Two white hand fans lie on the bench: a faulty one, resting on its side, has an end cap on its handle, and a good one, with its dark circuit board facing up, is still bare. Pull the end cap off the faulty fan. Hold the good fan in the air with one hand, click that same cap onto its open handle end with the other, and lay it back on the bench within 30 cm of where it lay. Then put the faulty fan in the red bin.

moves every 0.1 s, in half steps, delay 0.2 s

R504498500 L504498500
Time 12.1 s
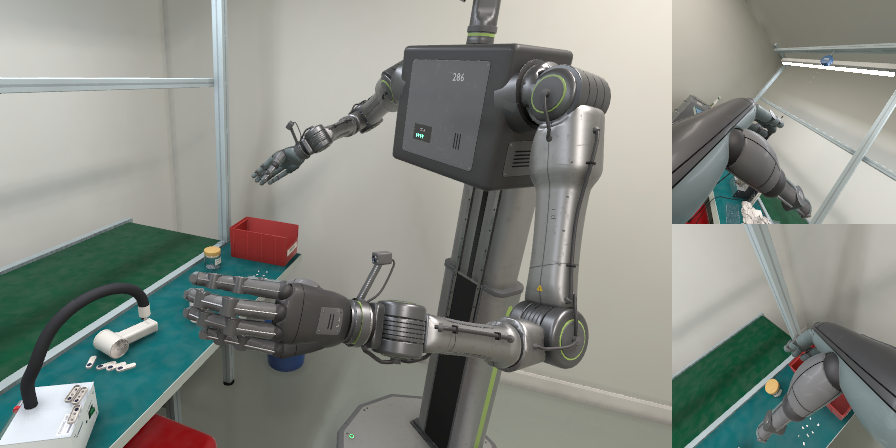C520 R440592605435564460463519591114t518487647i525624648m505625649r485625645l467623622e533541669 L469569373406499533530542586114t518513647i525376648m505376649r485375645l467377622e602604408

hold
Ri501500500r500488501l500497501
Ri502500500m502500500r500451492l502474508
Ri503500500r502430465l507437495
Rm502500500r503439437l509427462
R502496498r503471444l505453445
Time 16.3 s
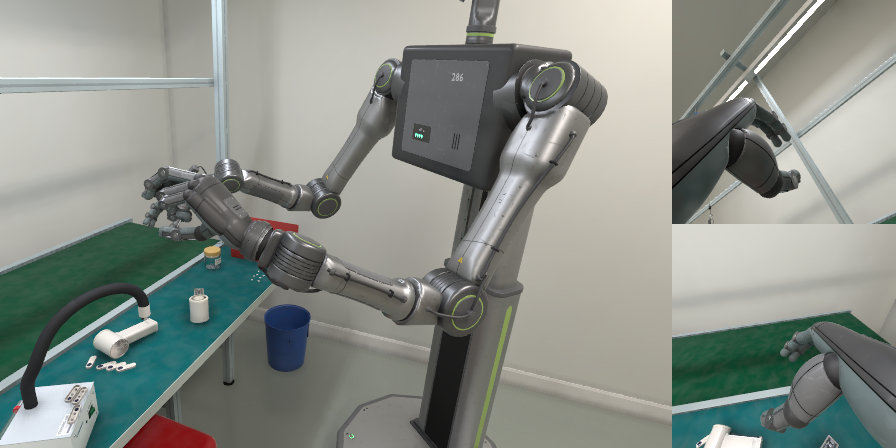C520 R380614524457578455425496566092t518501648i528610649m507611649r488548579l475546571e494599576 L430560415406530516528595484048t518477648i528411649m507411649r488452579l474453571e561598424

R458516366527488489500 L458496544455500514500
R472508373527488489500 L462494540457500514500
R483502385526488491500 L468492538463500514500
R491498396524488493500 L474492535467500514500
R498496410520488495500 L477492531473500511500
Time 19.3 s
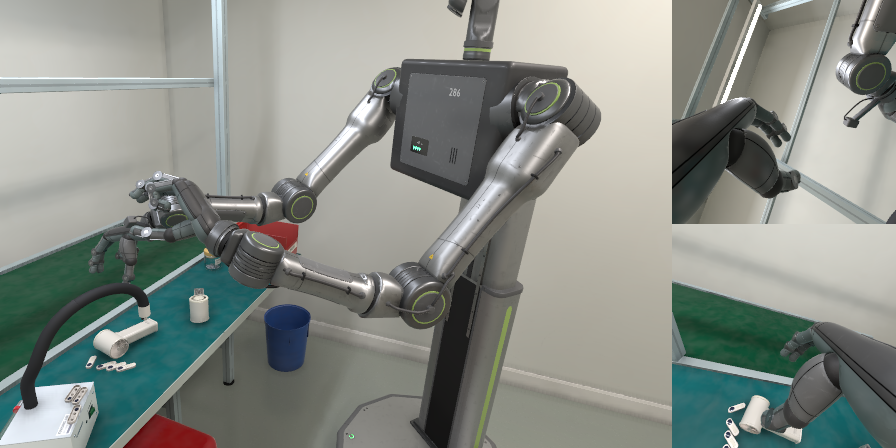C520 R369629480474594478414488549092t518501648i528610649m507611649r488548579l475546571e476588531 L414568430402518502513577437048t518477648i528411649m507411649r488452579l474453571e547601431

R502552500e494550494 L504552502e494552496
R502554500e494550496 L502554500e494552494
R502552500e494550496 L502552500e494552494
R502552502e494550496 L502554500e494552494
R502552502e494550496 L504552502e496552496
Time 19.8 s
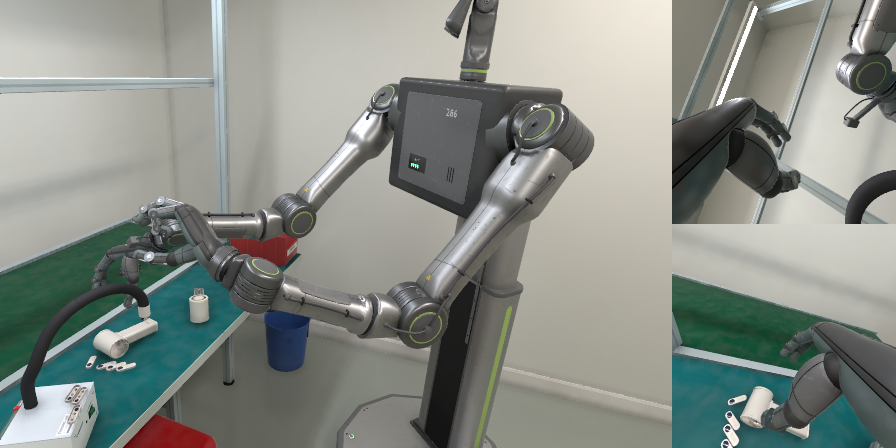C520 R369641480474594478414488549092t518501648i528610649m507611649r488548579l475546571e477600531 L415580430402518502513577437048t518477648i528411649m507411649r488452579l474453571e547613431

R502554502e496550496 L504554502e496552496
R504552500e496550496 L504552502e496552496
R504546500e494550496 L502546500e494550494
R504532500e494542496 L502534500e492544492
hold
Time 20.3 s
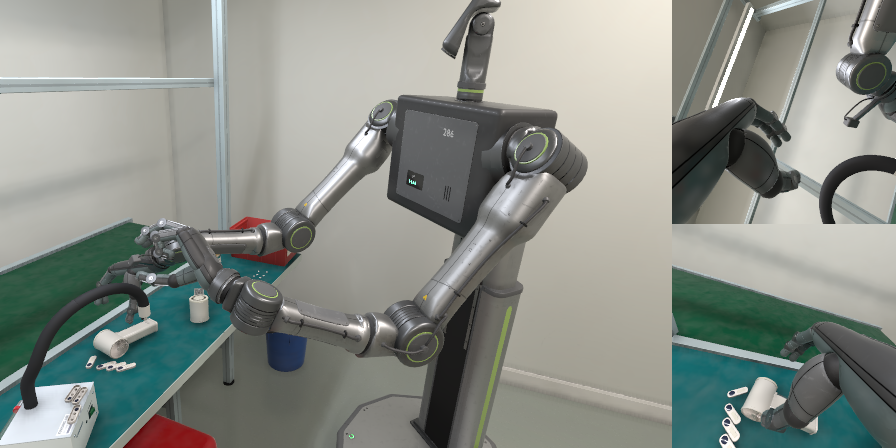C520 R369651480474594478414488549092t518501648i528610649m507611649r488548579l475546571e477611531 L415590430402518502513577437048t518477648i528411649m507411649r488452579l474453571e547624431

hold
hold
hold
hold
hold
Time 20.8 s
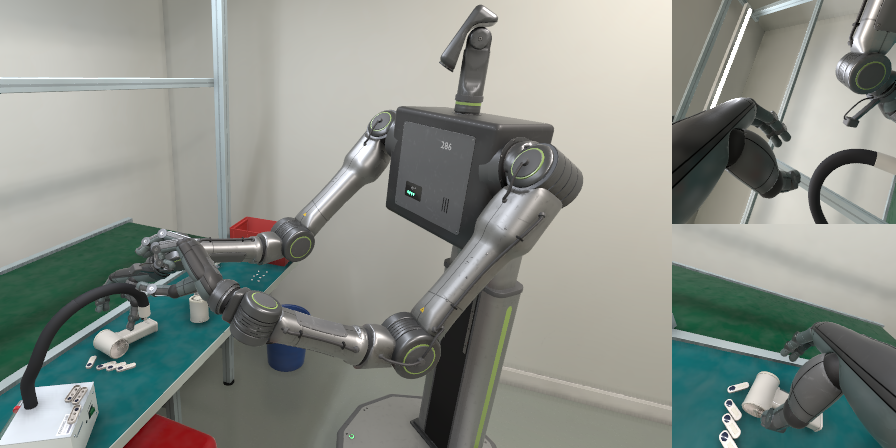C520 R369656480474594478414488549092t518501648i528610649m507611649r488548579l475546571e476617531 L415595430402518502513577437048t518477648i528411649m507411649r488452579l474453571e547629431

R500516496
R498534490500502500500
R495556484
R493566480
R493566482
R493558486
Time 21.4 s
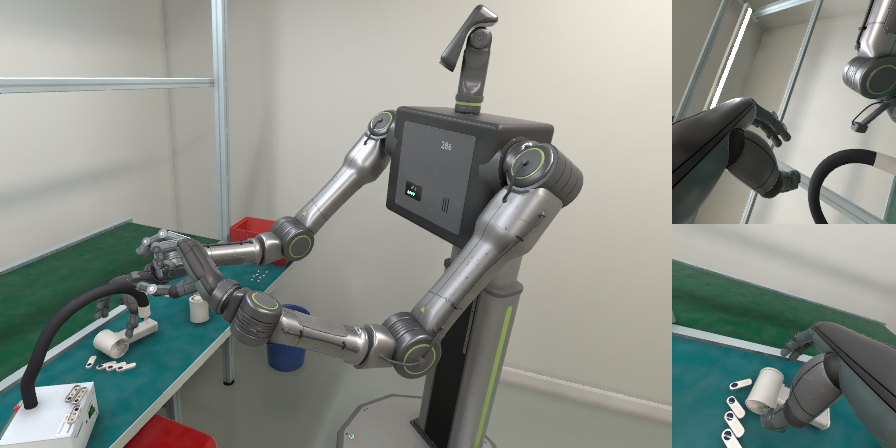C520 R368661479474594478414488550092t518501648i528610649m507611649r488548579l475546571e476616530 L415595430402518502513577437048t518477648i528411649m507411649r488452579l474453571e547629431

R493542488
R496530492
hold
hold
R504500502
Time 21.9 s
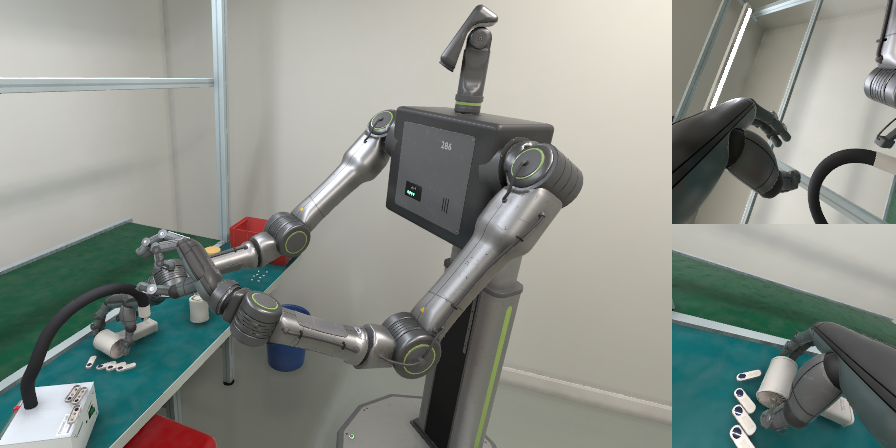C520 R366672476474594478414488550092t518501648i528610649m507611649r488548579l475546571e473611525 L415595430402518502513577437048t518477648i528411649m507411649r488452579l474453571e547629431

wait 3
Rt500503500i500499500m500498500
Rt500507500i500496500m500495500
hold
Rt500506500i500496500m500495500
Rt500506500i500496500m500495500
Rt500505500i500496500m500495500
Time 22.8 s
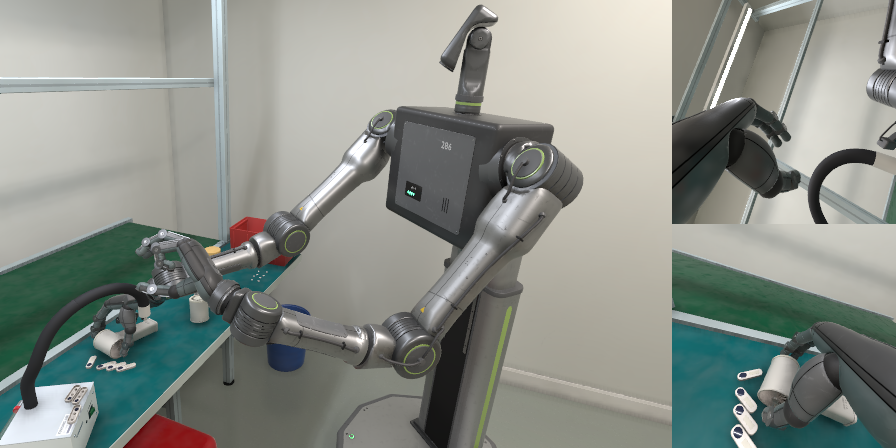C520 R366673476474594478414488550083t518506648i528607649m507607649r488548579l475546571e473610525 L415595430402518502513577437048t518477648i528411649m507411649r488452579l474453571e547629431

Rt500505500i500496500m500495500
Rt499505500i500496500m500495500
Rt499505500i500496500m500495500
Rt500499500i500496500m500495500
Rt500499500i500496500m500499500
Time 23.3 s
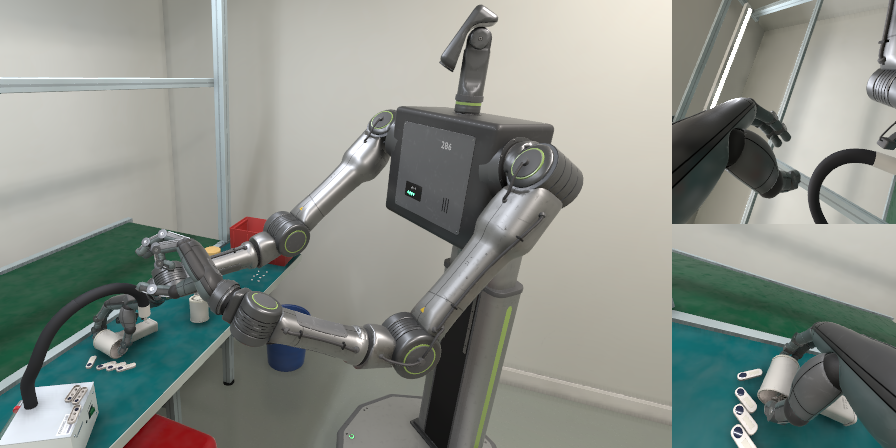C520 R366673476474594478414488550069t518514648i528601649m507600649r488548579l475546571e473610525 L415595430402518502513577437048t518477648i528411649m507411649r488452579l474453571e547629431

Ri500495500
Rt501514499m500494499r500500498l500500499
Rt502529496i499489499m500487497r500500496l500500497
R504494500t503540492i499483498m500482496l501500497
R502482500r500500496l501501497 L504496504498502502500
R500464500498502500500t502539491i499480497m499480495r500500497l501501497 L504494508496502502500
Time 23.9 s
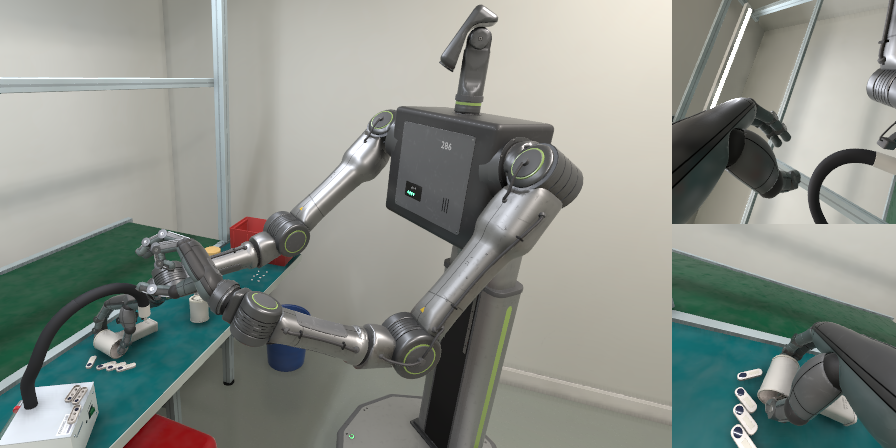C520 R366673476474594478414488550063t518516648i528597649m507597649r488548576l475546569e473610525 L415595430402518502513577437048t518477648i528411649m507411649r488452579l474453571e547629431

R500442500494504498500r500500497 L503490512492502506500
R498424500490508494500r500500497l500500497 L503486518488502509500
R498418496481516489500t503539490i498481497r500501497l500500497 L503484520488504509500
R496420492475522485500 L505486520488504509500
R493424488471526481500m500480495r500501497l500501497 L503486518488504509500
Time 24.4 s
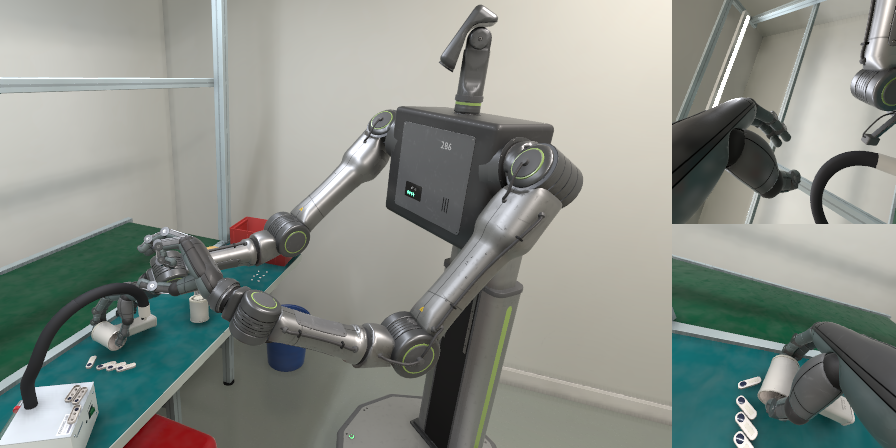C520 R366665476475594476416491553062t517516648i528596649m507596649r489548572l475547565e473611526 L415594432401515502510574434048t518477648i528411649m507411649r488452579l474453571e546629431

R493426484469528477500 L503488518488502509500
R493418478467530476500r499501497 L501486518488502509500
R495412474469532473500l500501499 L501488520488500509500
R497398470469532473500 L499486522488500509500
R498388464471532473500r500502499l500501499 L499486522486498509500
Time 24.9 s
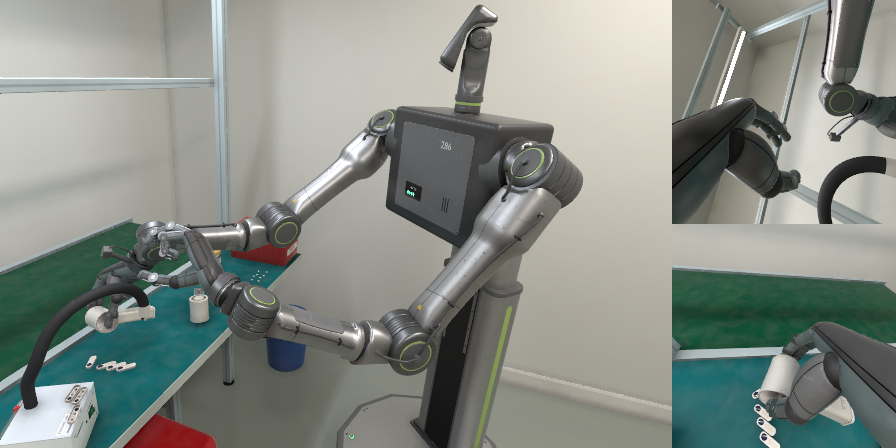C520 R364651472481590461427514567062t518517648i528596649m508596649r488549568l474548561e467604526 L414592435401510503505569428048t518477648i528411649m507411649r488452579l474453571e545629432

R500378462469532473500 L497484524486498509500
R500372460469534475500 L497482524484498509500
R502370458469534475500 L497482526484500511500
R502370458469534477500 L499480526484502511500
R506372458469534479500 L499480526486502511500
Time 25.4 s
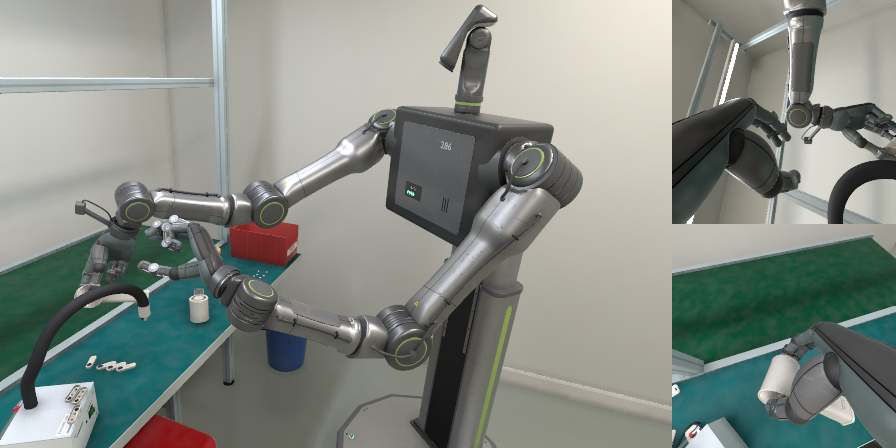C520 R364629464485583446448540576062t517517648i528596649m508596649r488551567l474549560e458588522 L413589440400504501502562422048t518477648i528411649m507411649r488452579l474453571e544628435

R508374458467534480500 L497480524486502511500
R510380459469532481500 L495482520488502509500
R510384463469530481500 L493486516490502506500
R512394467473528481500 L493490512494502504500
R513404471475526483500 L490492508496502504500
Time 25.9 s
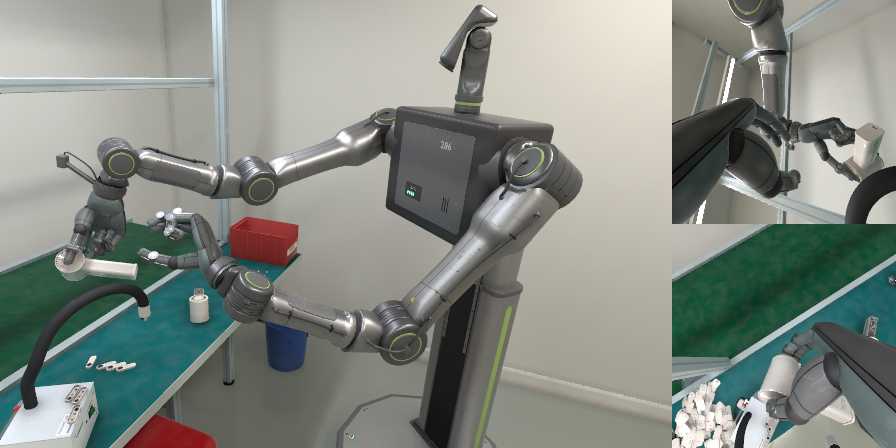C520 R364605455481572433473562574062t517517648i528596649m508596649r488551567l474549560e452571518 L412586444400497502497555416048t518477648i528411649m507411649r488452579l474453571e541627437

R513414475479522485500 L490494504
R513424481481518487500 L490494502498500502500
R513436485485514489500t505539490 L492496500
R514448489488512491500 L492496500
R512466493
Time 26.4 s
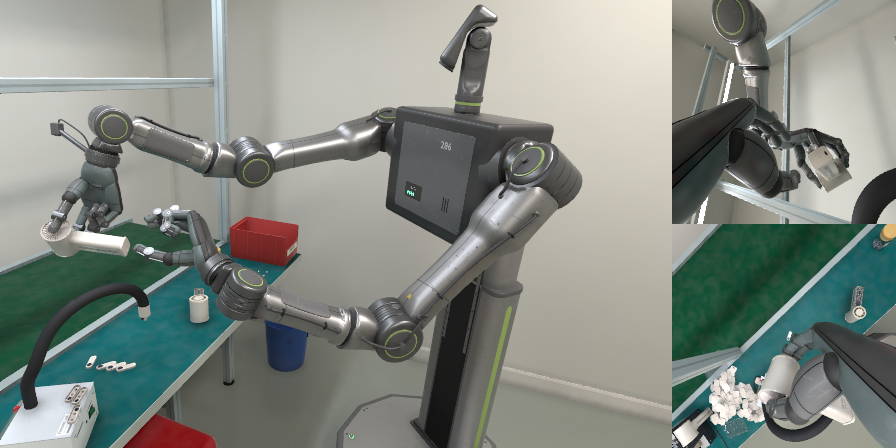C520 R365587449476563426492575566062t517517648i528596649m508596649r488551567l474549560e449558517 L410585446400495503495552415048t518477648i528411649m507411649r488452579l474453571e539625437

R510480496496504496500
R506490500
hold
L504498502
hold
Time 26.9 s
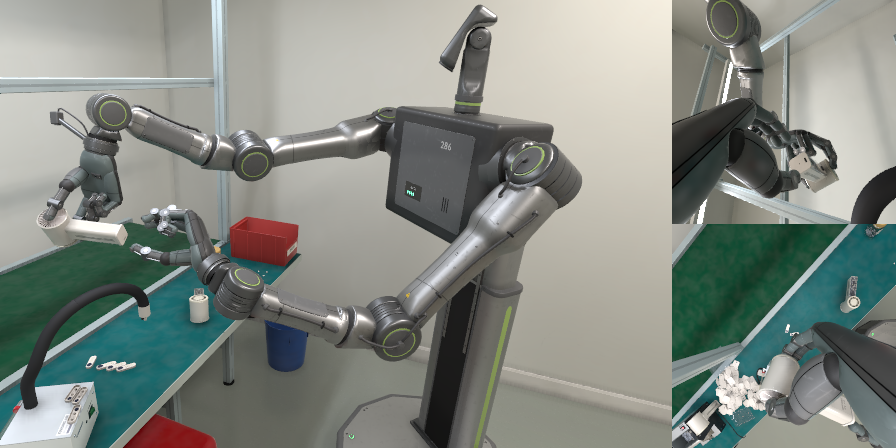C520 R366582447475560424497578563062t518517648i528597649m508596649r488551567l474549560e449554516 L408585445400495503495552415048t518477648i528411649m507411649r488452579l474453571e538624437

hold
hold
R508498502
R510498502
hold
hold
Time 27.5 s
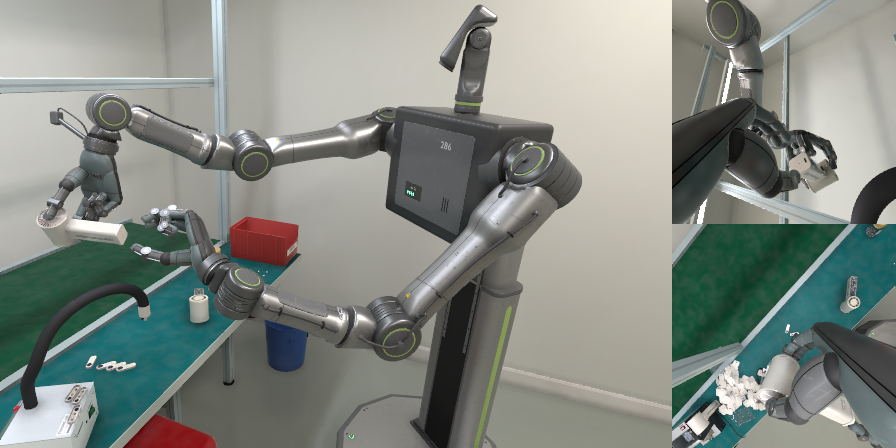C520 R366582448475560424497578563062t518517648i528597649m508596649r488551567l474549560e448554516 L408585446400495503495552415048t518477648i528411649m507411649r488452579l474453571e538624437

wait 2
L494498498t500498500i500503500m500503500
L484500497502502502500t500492499r500500499l501500499
L474500497504502504500t500499500i500501500m500501500r500500499l501500500
L470502497504504506500t500497500i500502500m500501500
L470502497t500502500i501500500r500500501
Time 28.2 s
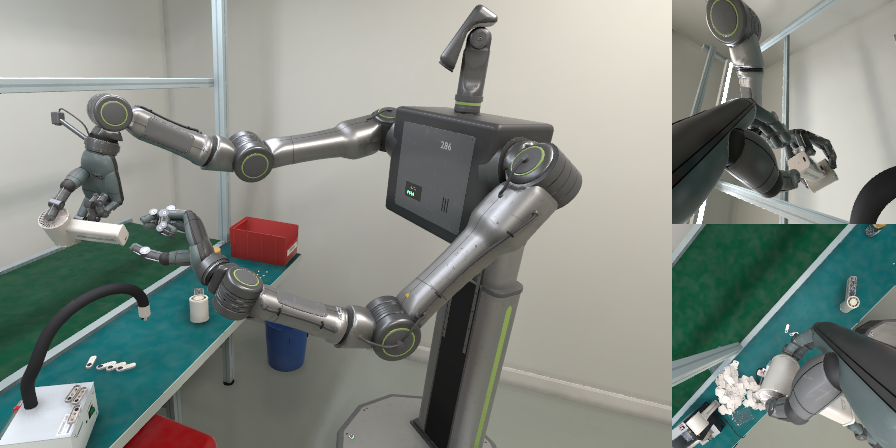C520 R366582448475560424497578563062t518517648i528597649m508596649r488551567l474549560e449555516 L407585446400495503495552415044t518475648i528413649m507413649r488452579l474453571e537623437

L470498497t500501500
L474496499
L480496499
Rt503539490 L488496501i499500500
hold
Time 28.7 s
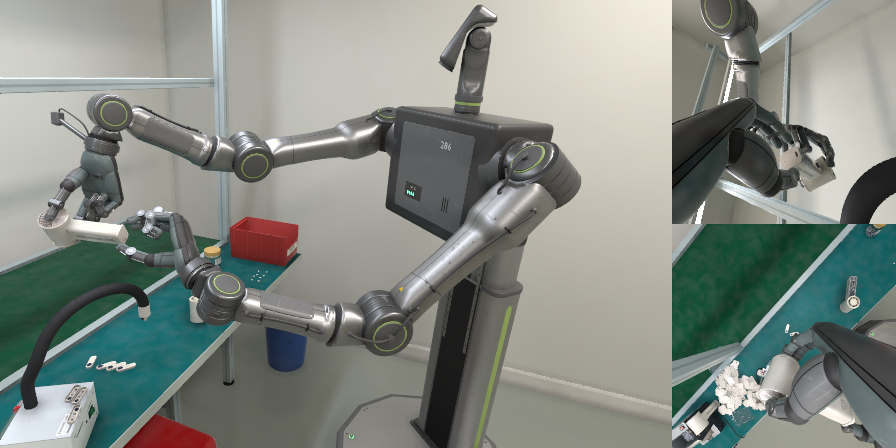C520 R366582447475560424497578563062t518517648i528597649m508596649r488551567l474549560e449555516 L401585445400492505492554416042t518474648i529414649m507414649r488452579l475453571e532619434

hold
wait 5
L506496502
hold
hold
hold
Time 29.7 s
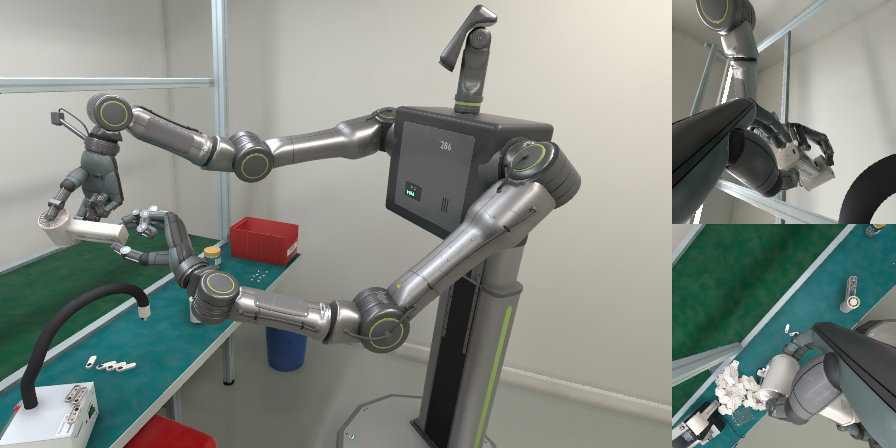C520 R366582448475560424497578563062t518517648i528597649m508596649r488551567l474549560e449555516 L399585445400493505492554416042t518474648i528414649m507414649r488452579l475453571e531617434

Lt500499500i500501500m500501500
Lt500496500i500505500m500504500
Lm500504500
Li500505500m500504500
Lt500497500i500505500m500504500
Li500505500m500504500
Lt500497500i500505500m500504500
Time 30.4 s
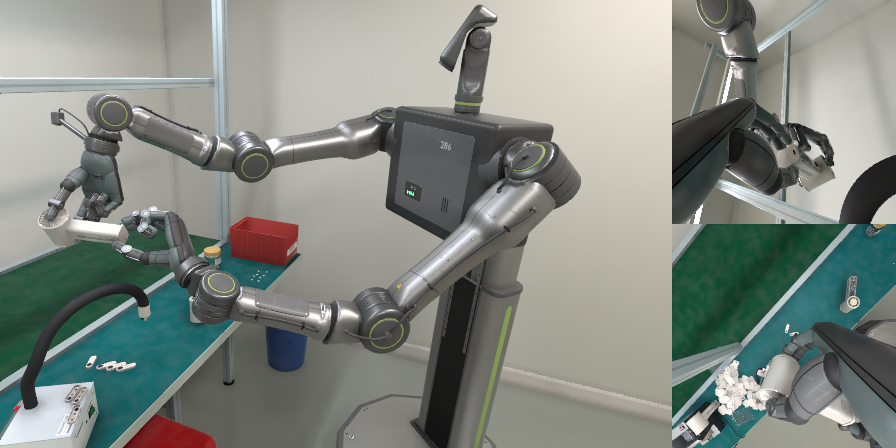C520 R366582448475560424497578563062t518517648i528597649m508596649r488551567l474549560e449555516 L399585445400493505492554416035t518471648i528418649m507418649r488452579l475453571e531617434

Lt500501500i500505500m500504500
Li500499500m500504500
Lt500501500i500499500m500505500
Lt500498500i500502500m500499500
Lt501484497i499510498m500505498r500500498l500500498
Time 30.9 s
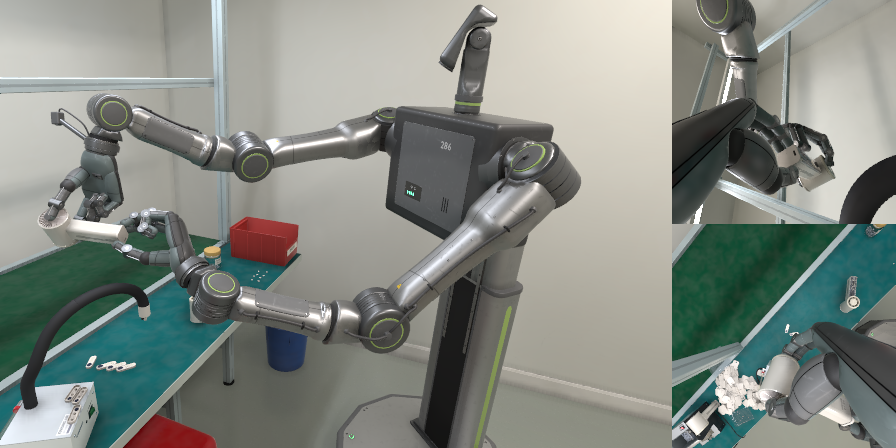C520 R366582448475560424497578563062t518517648i528597649m508596649r488551567l474549560e449555516 L399585445400493505492554416029t518471648i528424650m507424649r488452579l475453571e531617434

Lt502471491i498516495m499511494r500500496l500500497
Lt504463486i497519493m499517492l501500497
Lt504465487r500500496l501499497
Lt504465487i497520493m499517493r500500497l501499497
L504496500r500500497
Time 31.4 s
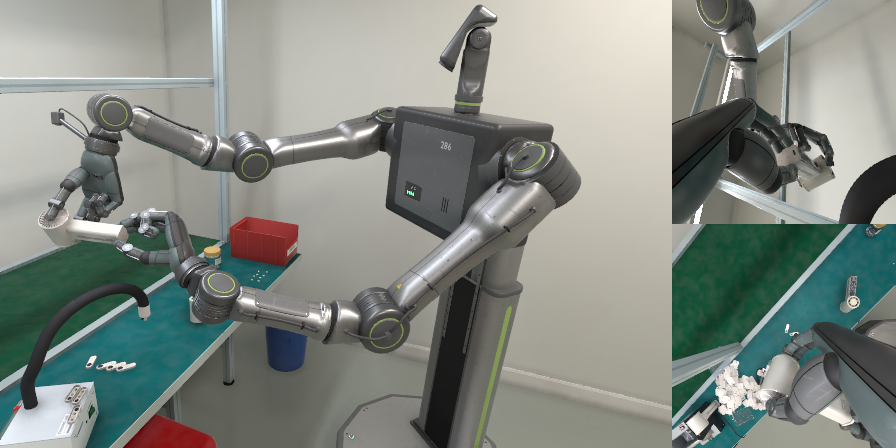C520 R366582447475560424497578563062t518517648i528597649m508596649r488551567l474549560e449555516 L399585445400493505492554416025t518468647i528425649m507425648r488452576l475453569e531617434

Lr500500497l500500497
hold
Lr500499497l500500497
hold
Lt503465487r500499497l500499497
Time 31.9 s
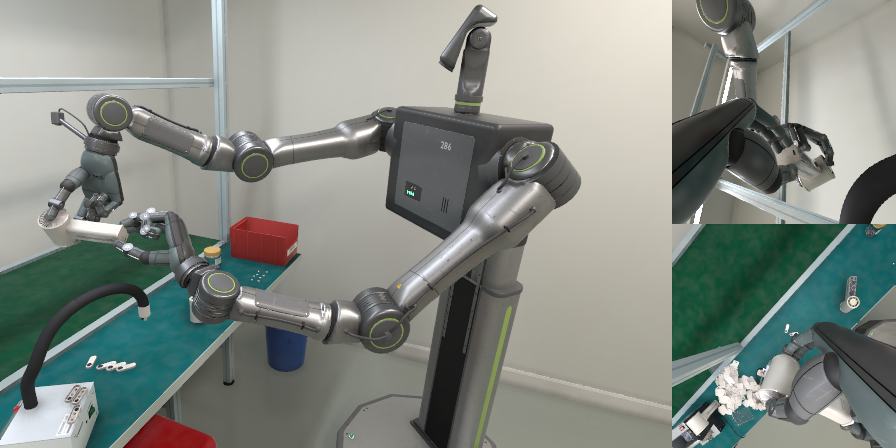C520 R366582448475560424497578563062t518517648i528597649m508596649r488551567l474549560e449555516 L399585445400493505492554416025t518468648i528425649m506425649r488452571l475452564e531617434

L506498500
L510498500r499499498
L512498499
L514498501
L516498501r500498499l500499499
L518498501
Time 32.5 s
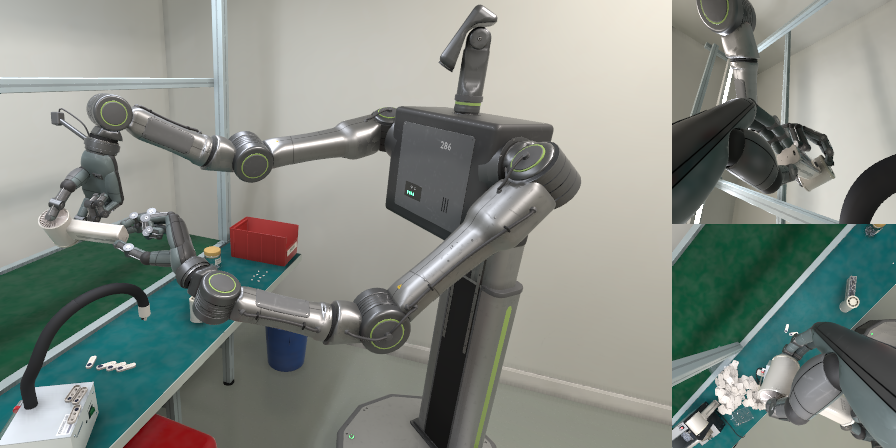C520 R367582447475561424498578563062t518517648i528597649m507596649r488551567l474549560e449555516 L400585445400493505492554416025t518468648i528425649m506425649r488451567l474451561e531618434

L520496499
L522496499
L524498499
L522500499
hold
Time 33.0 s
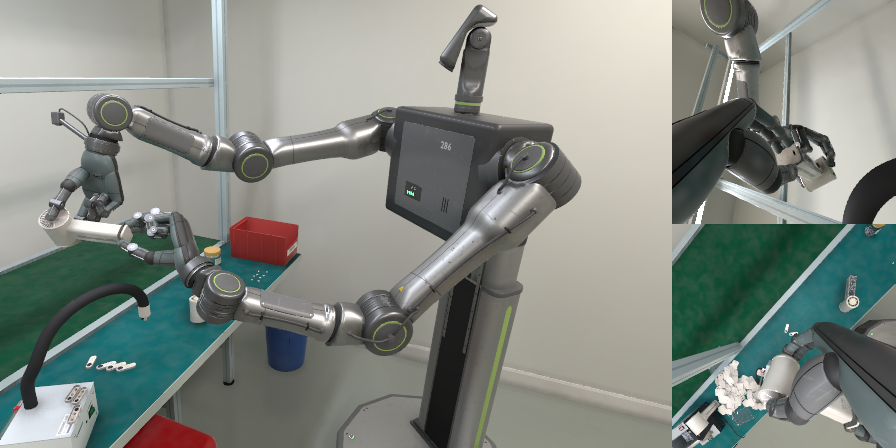C520 R366582448475561424498578563062t517517648i528596649m508596649r488551567l474549560e449555516 L402585445400493505492554416025t518468648i528425650m506425649r488449567l474450560e532619434

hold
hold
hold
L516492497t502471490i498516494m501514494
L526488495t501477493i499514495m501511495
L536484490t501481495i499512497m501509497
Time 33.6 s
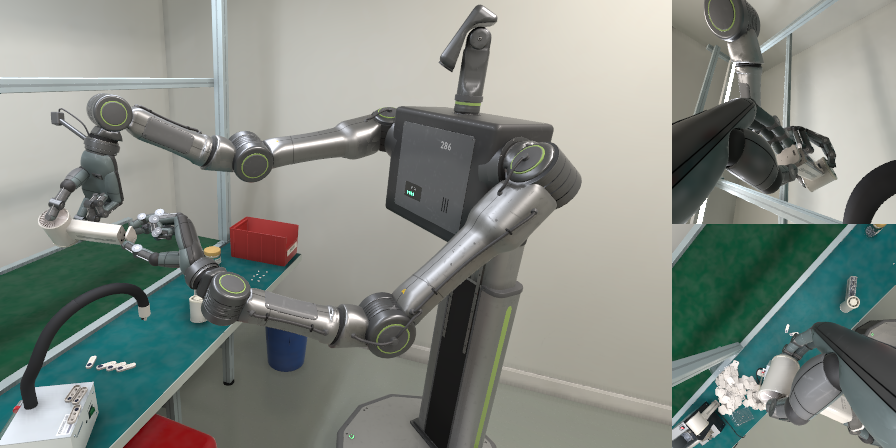C520 R366582448475560424497578563062t517517648i528596649m508596649r488551567l474549560e449555516 L404585445400493505492554416025t518468648i528425650m506425649r488449567l474450560e534621435

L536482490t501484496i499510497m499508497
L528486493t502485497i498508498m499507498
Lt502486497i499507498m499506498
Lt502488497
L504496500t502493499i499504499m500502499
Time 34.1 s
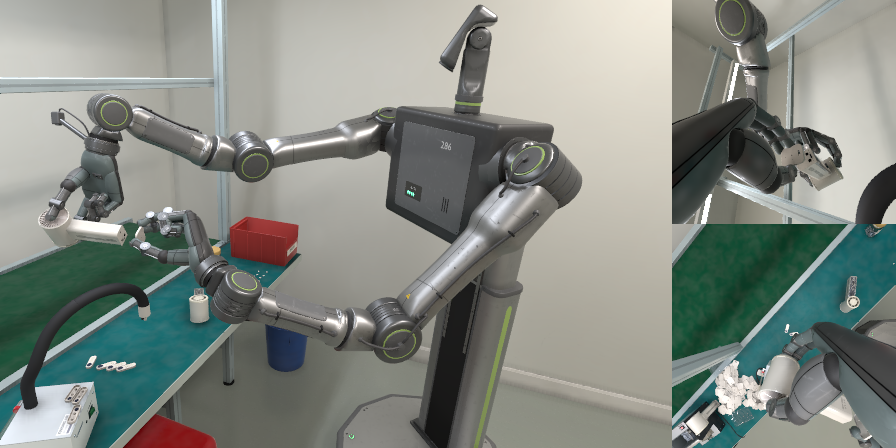C520 R366582448475560424497578563062t517517648i528596649m508596649r488551567l474549560e449555516 L409583443400493505492554416024t516468648i528426649m507426649r488449567l474450560e537623434

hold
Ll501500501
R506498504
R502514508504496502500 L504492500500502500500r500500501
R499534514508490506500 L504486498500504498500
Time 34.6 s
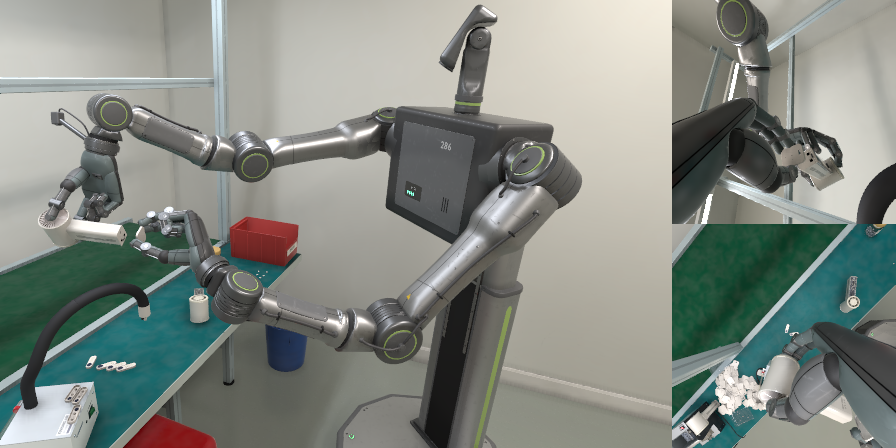C520 R366582448475560424497578563062t517517648i528596649m508596649r488551567l474549560e449555516 L409583443400493505492554416026t517469648i528426650m507426649r488449567l474450560e538624434

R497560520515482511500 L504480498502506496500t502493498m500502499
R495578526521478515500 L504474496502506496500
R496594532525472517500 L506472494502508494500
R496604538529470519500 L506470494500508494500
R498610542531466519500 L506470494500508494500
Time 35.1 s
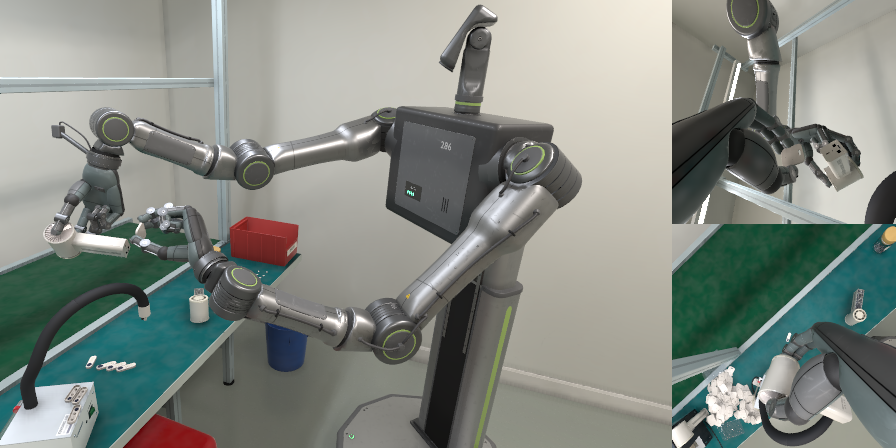C520 R365592451479565427487572568062t517517648i528596649m508596649r488551567l474549560e449560517 L409580443400494508491555417026t518469648i528426650m507426649r488449568l474450561e537623432

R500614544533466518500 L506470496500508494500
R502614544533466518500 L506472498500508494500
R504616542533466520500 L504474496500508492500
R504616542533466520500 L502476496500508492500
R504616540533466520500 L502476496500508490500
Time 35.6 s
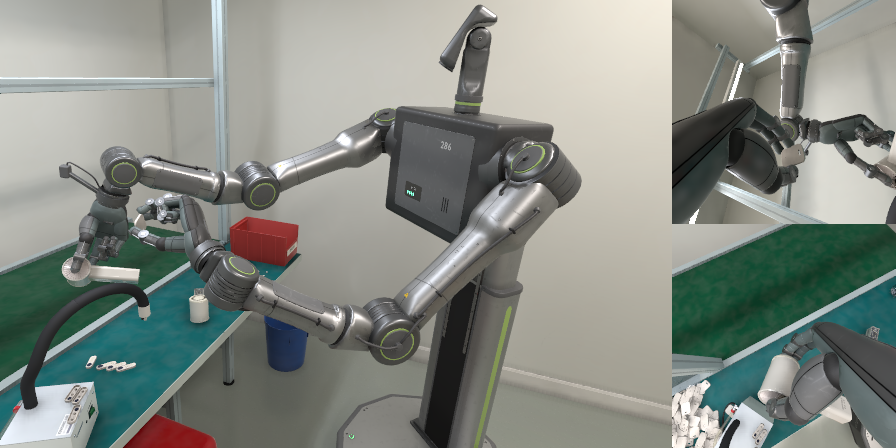C520 R364612458485576437465555575062t517517648i528596649m508596649r488551567l474549560e453575520 L410576442401498513489555417026t518469648i528426650m507426649r488449568l474450561e535620428

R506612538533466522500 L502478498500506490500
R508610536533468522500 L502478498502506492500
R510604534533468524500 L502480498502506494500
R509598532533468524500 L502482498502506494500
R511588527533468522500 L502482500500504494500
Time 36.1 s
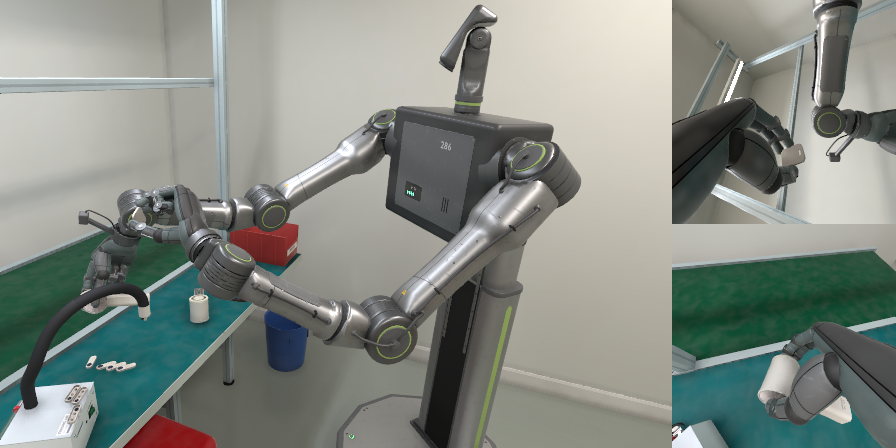C520 R364636467487587452441532574062t518517648i528596649m508596649r488551567l474549560e459591522 L409572442402505517488556418026t518469648i528426650m507426649r488449568l474450561e532616424

R511580526533470522500 L502482500500504494500
R513572521531472521500 L504482500500504494500
R513566519527474521500 L504484500
R513564515523478517500 L504484498502504496500
R513562511521482515500 L502482498502504496500
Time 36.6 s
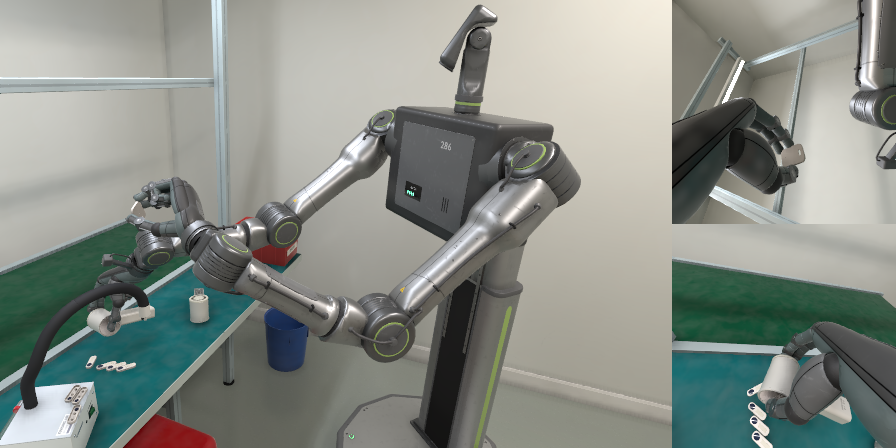C520 R366656473481594471422504562062t518517648i528596649m508596649r488551567l474549560e467603524 L409569441403509521488557418026t518469648i528426650m507426649r488449568l474450561e530613422

R510560508515486511500 L502482498502504494500
R508556506 L502482498500504494500
R506544504504496504500 L504484500500504496500
R506532502
L504492502500502498500
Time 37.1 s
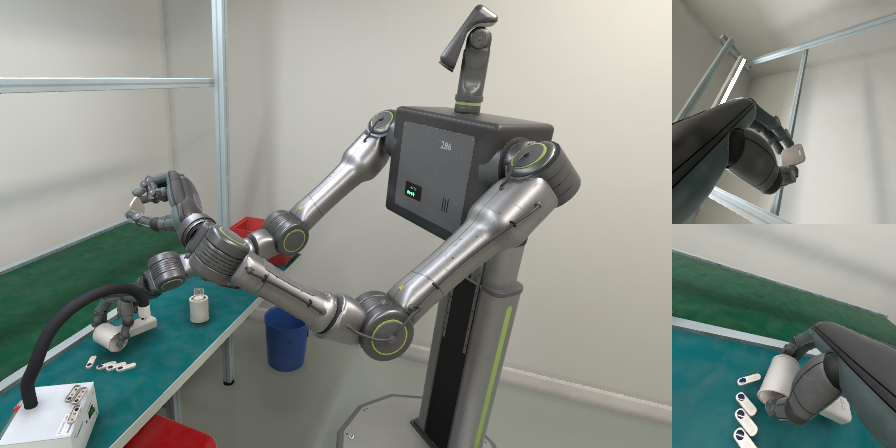C520 R367669475476595479415491553062t518517648i528596649m508596649r488551567l474549560e472609524 L409566441404512523488558419026t518469648i528426650m507426649r488449568l474450561e529611420

R504506502
hold
hold
hold
hold
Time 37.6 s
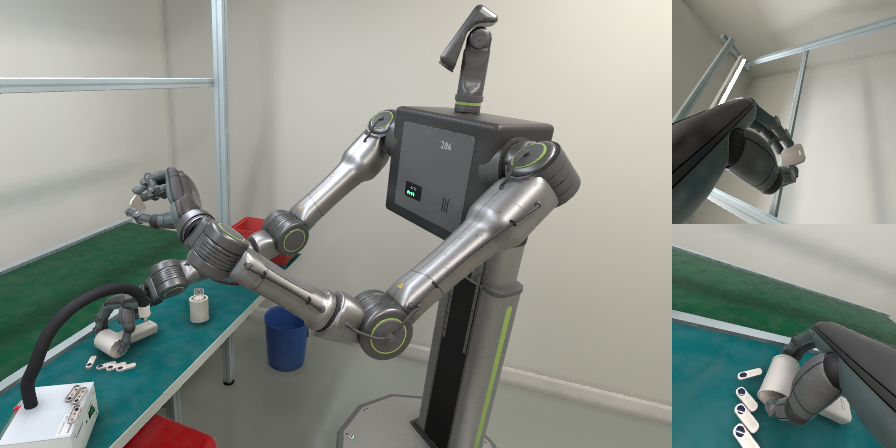C520 R367673476476595479415490552062t518517648i528596649m508596649r488551567l474549560e472609524 L409565441404514525488558419026t518469648i528426650m507426649r488449568l474450561e528610419

hold
hold
R502494502
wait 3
Rt503530494i499486499m499485497
Rt501510499i500495500m500495499
Rt500499500i500501500m500501500 Lm500501500r500500501l500501501
hold
Ri500501500m500501500
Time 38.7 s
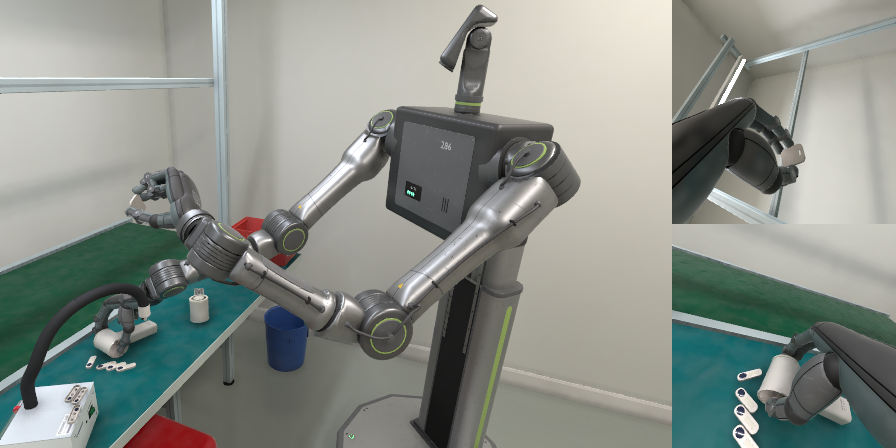C520 R366672476476595479416490553063t519516648i528597649m507597649r488551567l474549560e472608523 L409565441404514525488558419026t518469648i528426650m507426649r488449568l474450561e528610419

Rt500501500i500501500m500501500
Rt500498500i500503500m500503500
Rt500493500i500507500m500507500r500499502l501498502
Rt500489499i500509500m500509500r500499505l500499503
Rt500491500i500508500m500508500r500496506l501498507
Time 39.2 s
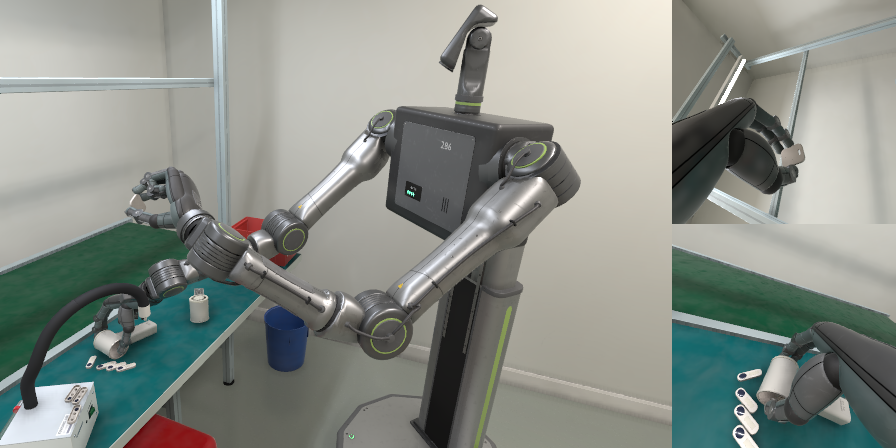C520 R366672476476595479416490553068t518513648i528599649m508599649r488551567l474549560e472608523 L409565441404514525488558419026t518469648i528426650m507425649r488449569l474451562e528610419

Rt500496500i500504500m500504500r500498507
Ri500501500m500501500r500500505l501499503
R504494502t500501500i500498500m500498500r500501504l500500502
R506480504t500501500r500500503l500500502
R512464507502498500500m500499500l501499503
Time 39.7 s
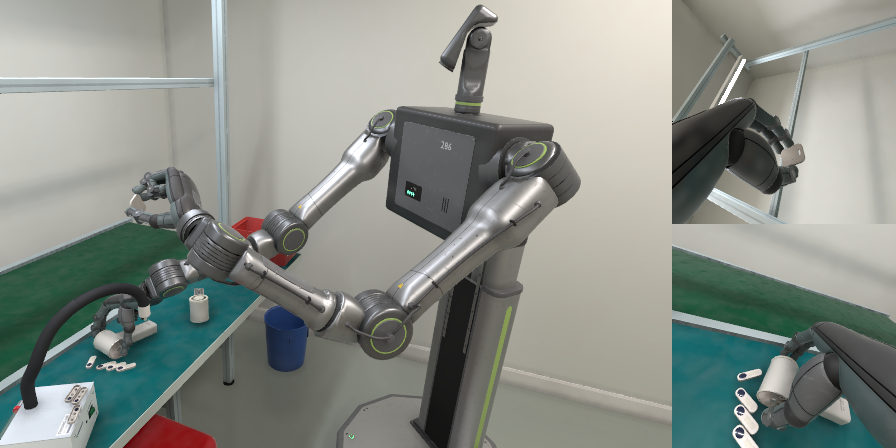C520 R366672476476595479415490553087t518504648i528609649m508608649r488548575l475547567e472608523 L409565441404514525488558419026t518469648i528426650m507425649r488449569l474451562e528610419

R521444517506494500500r500500502l500500502
R533434526510490500500r500500501l500500502
R550436540518480497500l500500501
R564442551526472497500
R575452563532466495500
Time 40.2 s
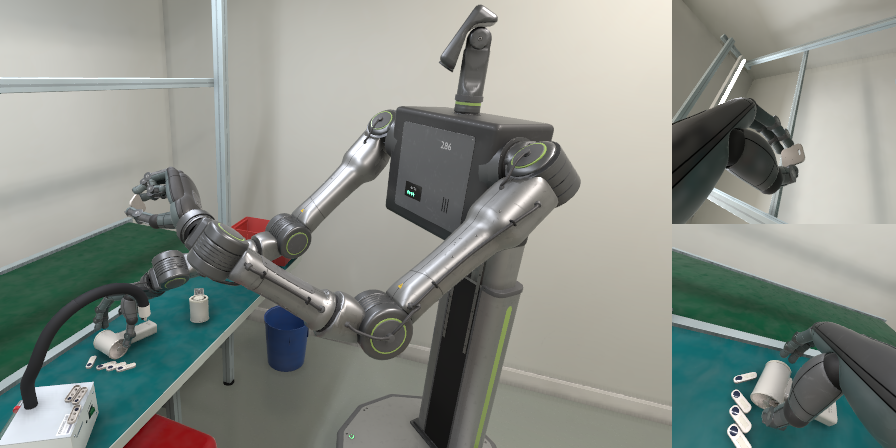C520 R369666478476595481414489550085t518504648i528607649m508607649r488548578l474547570e475613527 L409565441404514525487558419026t518469648i528426650m507425649r488449569l474451562e528610419

R581458570534462494500
R586460580536460492500
R590460588536460492500
R595458596534458494500
R597460602532458495500
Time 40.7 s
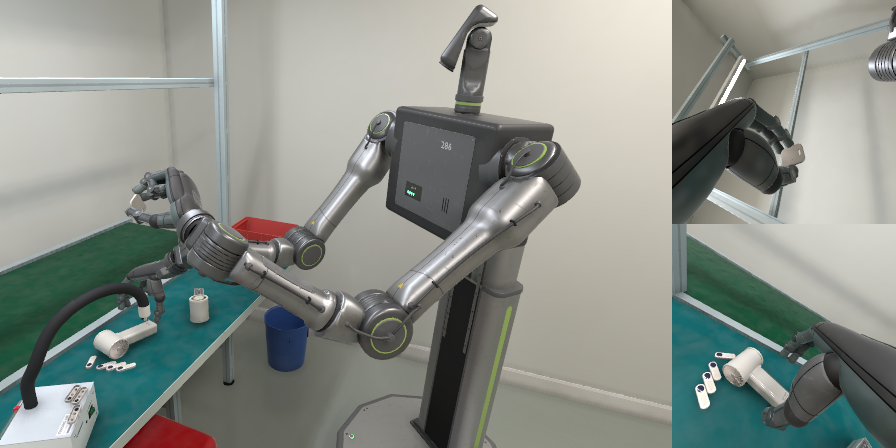C520 R382656490481598495405483528085t518504648i528607649m508607649r488548579l474546571e486626537 L409565441404514525487558419026t518469648i528426650m507425649r488449569l474451562e528610419

R595466604530456497500
R591474604528456497500
R579492594528460499500
R564510585528466499500
R548528574528472501500
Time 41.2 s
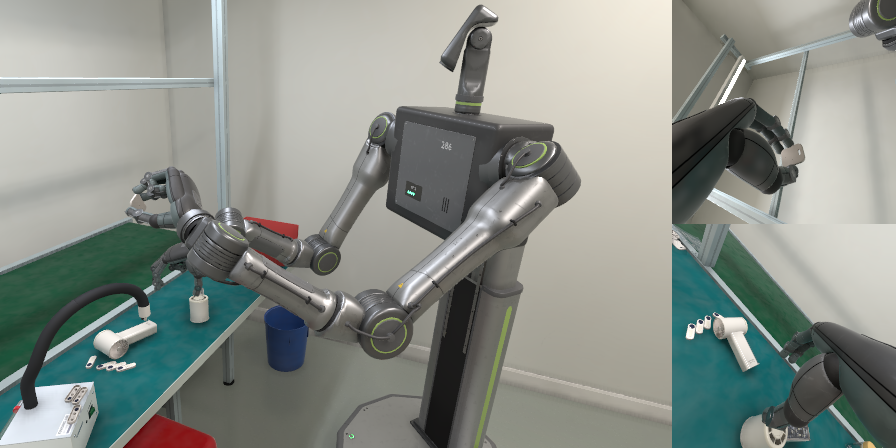C520 R400649510483598511402483497085t518504648i528607649m508607649r488548579l474546571e498637552 L409565441404514525487558419026t518469648i528426650m507425649r488449569l474451562e528610419

R535538564526476501500
R520546549518484501500
R510546536512490501500
R503534522
R500520510
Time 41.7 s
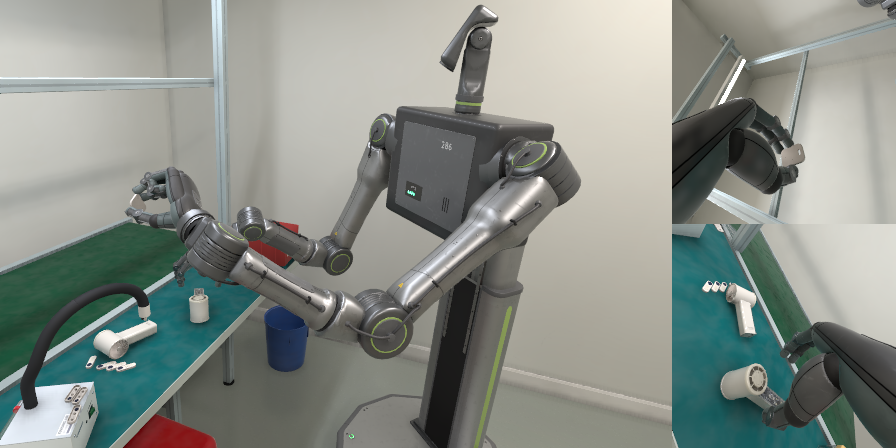C520 R410654525479595524404485475085t518504648i528607649m508607649r488548579l474546571e508643564 L409565441404514525487558419026t518469648i528426650m507425649r488449569l474451562e528609418

hold
R502500500
hold
hold
hold
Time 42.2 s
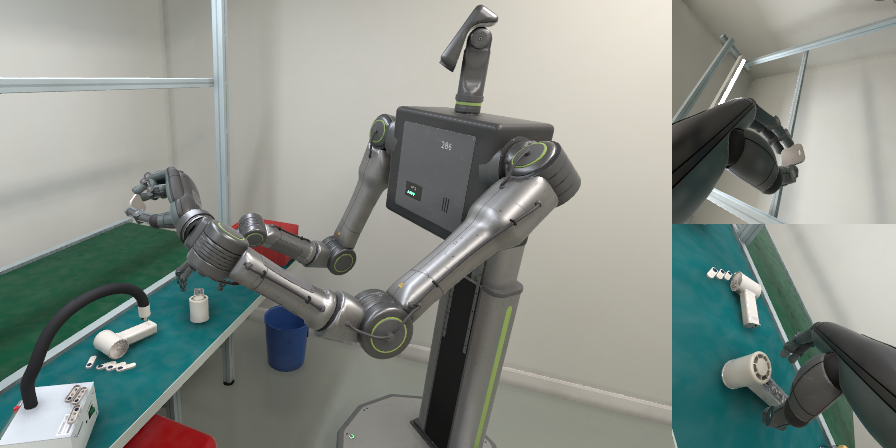C520 R410658527478594526405485472085t518504648i528607649m508607649r488548579l474546571e511644567 L409565441404514525488558419026t518469648i528426650m507425649r488449569l474451562e528609419

hold
R502498498
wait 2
R498512502t500504500i500497500m500497500
R494526504t500507500i500493500m500493500
R488544511t500510500i500490500m500490500
R487554513t500511500i500489500m500489500
R487554513t500504500i500495500m500494500
R491550512t500508500i500496500m500496499r500500499l501500499
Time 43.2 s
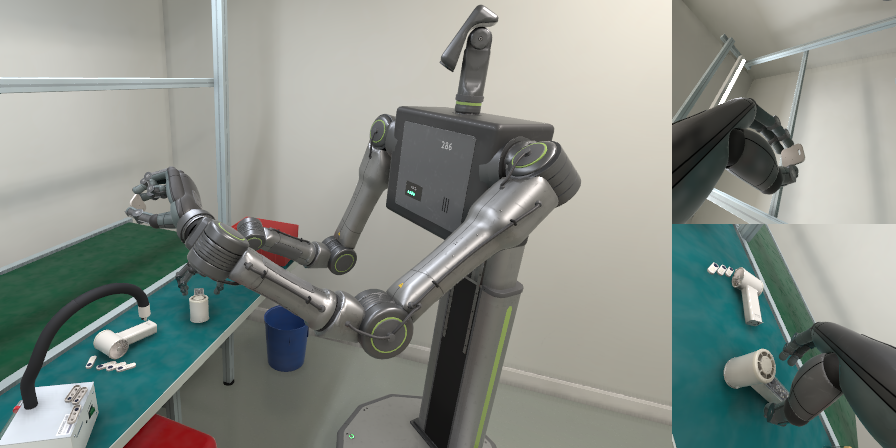C520 R409662528478594526405485473072t518511648i528600649m508601649r488548579l474546571e511644567 L409565441404514525488558419026t518469648i528426650m507425649r488449569l474451562e528610419

R492540510t500499500i500499500m500499500r499500500l501500500
R494532508t500502500i500496500m500496500r499500500
R496520506t500501500i500498500m500499500
Rt501517498i499492499m500493498r500500498l500500498
Rt500501500i500499500m500499500r501500500l500500501 Lt502493499i499505498l501500500
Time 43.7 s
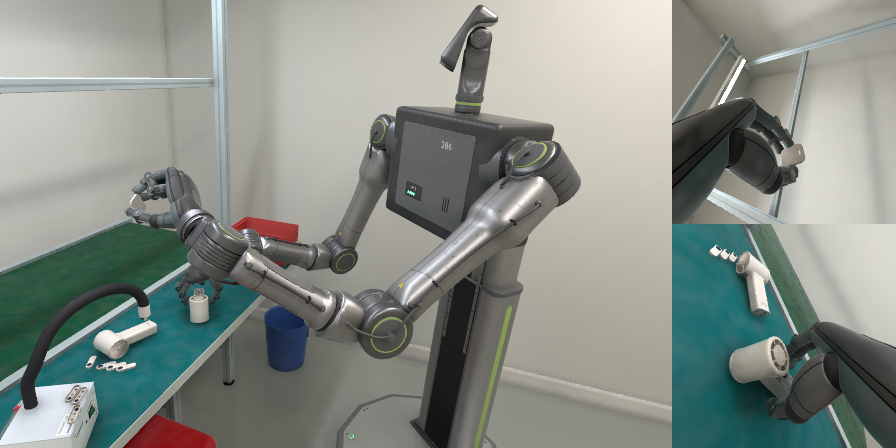C520 R406672530478594526405485473057t518517648i528592649m508592649r488548578l475546571e512644570 L409565441404514524488558419026t518469648i528426650m507425649r488449569l474451562e528609419

Rt500502500i500498500m500498500l500500501
Rt499494500i501503500m500502501l500500501
Rt500497500
Rt500501500i500498500m500499500
Rt500504500i500496500m500496500
